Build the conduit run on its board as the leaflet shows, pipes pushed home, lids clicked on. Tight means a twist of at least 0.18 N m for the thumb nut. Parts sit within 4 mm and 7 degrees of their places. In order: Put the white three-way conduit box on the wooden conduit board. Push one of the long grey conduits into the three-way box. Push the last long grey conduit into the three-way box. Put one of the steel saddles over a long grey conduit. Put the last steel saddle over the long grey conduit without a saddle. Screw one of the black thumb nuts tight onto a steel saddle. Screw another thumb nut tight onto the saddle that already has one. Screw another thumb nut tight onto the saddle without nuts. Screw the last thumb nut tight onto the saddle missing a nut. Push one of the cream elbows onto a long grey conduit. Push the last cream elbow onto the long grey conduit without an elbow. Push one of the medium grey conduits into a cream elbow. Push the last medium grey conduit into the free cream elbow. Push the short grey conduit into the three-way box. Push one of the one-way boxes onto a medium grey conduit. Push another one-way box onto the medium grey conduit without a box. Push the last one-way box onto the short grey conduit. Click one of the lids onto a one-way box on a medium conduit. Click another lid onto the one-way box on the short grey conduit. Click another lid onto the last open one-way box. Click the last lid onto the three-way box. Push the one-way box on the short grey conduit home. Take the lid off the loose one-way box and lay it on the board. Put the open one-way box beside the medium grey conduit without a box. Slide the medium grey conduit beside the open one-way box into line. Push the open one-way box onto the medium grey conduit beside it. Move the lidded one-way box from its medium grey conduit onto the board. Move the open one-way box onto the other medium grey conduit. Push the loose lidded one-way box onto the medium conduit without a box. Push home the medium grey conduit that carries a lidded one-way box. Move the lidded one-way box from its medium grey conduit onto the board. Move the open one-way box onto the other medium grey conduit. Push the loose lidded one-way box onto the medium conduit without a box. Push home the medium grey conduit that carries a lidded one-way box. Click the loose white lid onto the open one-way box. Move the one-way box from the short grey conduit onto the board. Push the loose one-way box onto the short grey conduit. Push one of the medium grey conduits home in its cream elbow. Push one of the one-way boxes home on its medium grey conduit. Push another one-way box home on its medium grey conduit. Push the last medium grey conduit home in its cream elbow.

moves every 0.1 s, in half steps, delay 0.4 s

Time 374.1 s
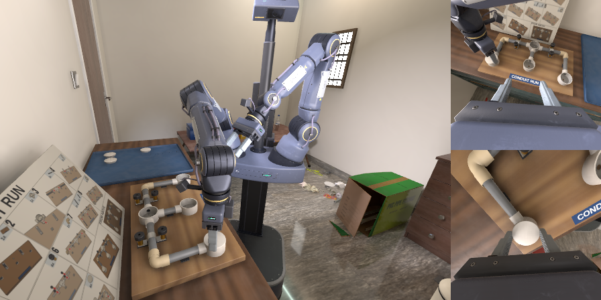C521 R498609355500600500511500599058e478524426 L507568412442572461443499582059e594477466

hold
R502498501500500500510
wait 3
R499496502500500500505
R494474506
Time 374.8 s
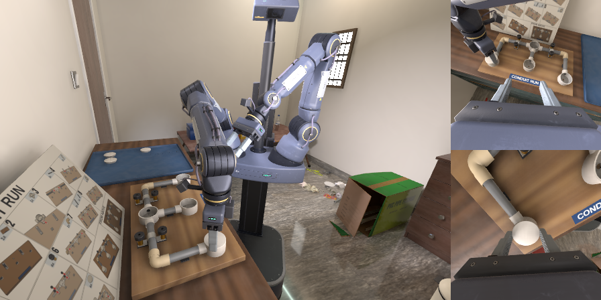C521 R498609355500600501511499599061e478524426 L507568412442572461443499582059e594477466

R487454516
R465458536500504500500
R443474555500506500500
R426486569500508500500
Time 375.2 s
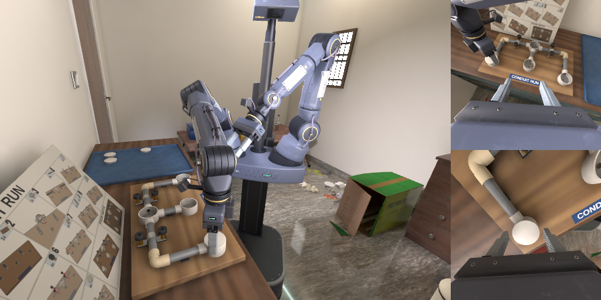C521 R498605355500600501511499599073e478523426 L507568412442572461443499582059e594477466

R421492573500508500500
R421496575500508500500
R420498577500508500500
R421498575500508500500
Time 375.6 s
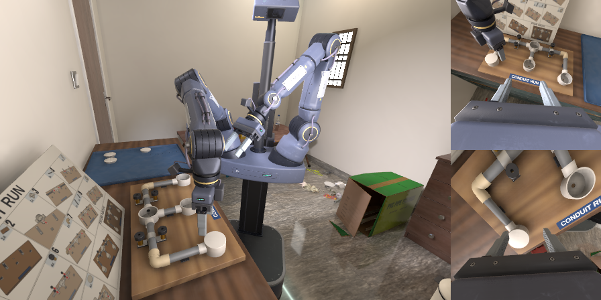C521 R487600366500600500515500599073e469512436 L507568413442572461443499582059e594477466

R420496577500508500500
R423496574502508501500
R421496575502508501500
R421496575501508498500
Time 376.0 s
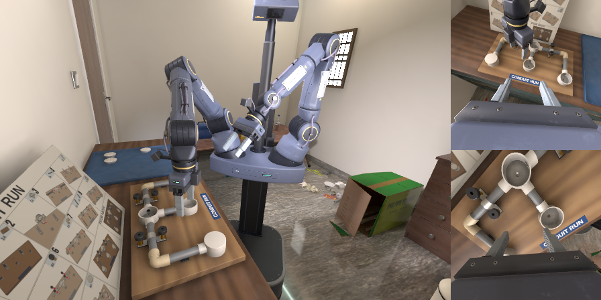C521 R468600384500600500522500598073e459503450 L507568413442572461443499582059e594477466

R421496573500508500500
R420498577500508500500
R422498576500508500500
R421496573500508500500
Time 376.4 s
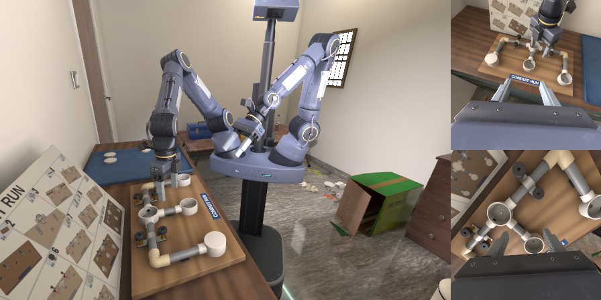C521 R453600399500600500527500596073e452498464 L507568413442572461443499582059e594477466

R421496573502508501500
R422496576502510501500
R423496574500508500500
R421496575500508500500
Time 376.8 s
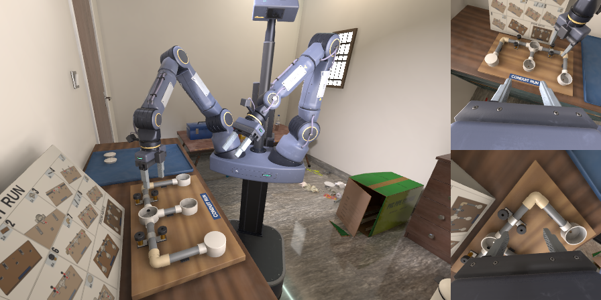C521 R436599415501600500532500595073e449494477 L507568413442572461443499582059e594477466

R421496575499508502500
R420496577499508502500
R423496574502508501500
R424496573502508501500
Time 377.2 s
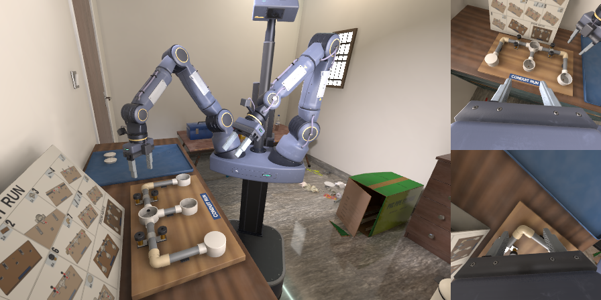C521 R419599431501600500538500592073e448492486 L507568413442572461443499582059e594477466

R422498576500508500500
R421496578500508500500
R422496576500508500500
R421496573499508502500
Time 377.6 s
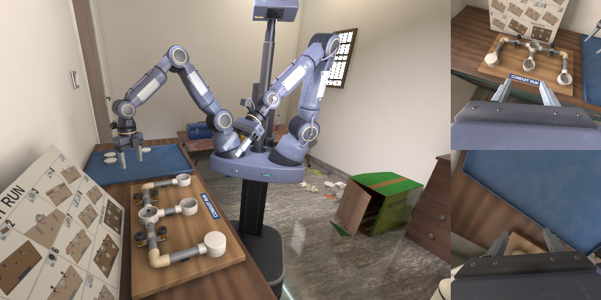C521 R401598448500600500544500590073e446493491 L507568413442572461443499582059e594477466

R423496574499510502500
R423496574502510501500
R423496574502508501500
R421496575500508500500
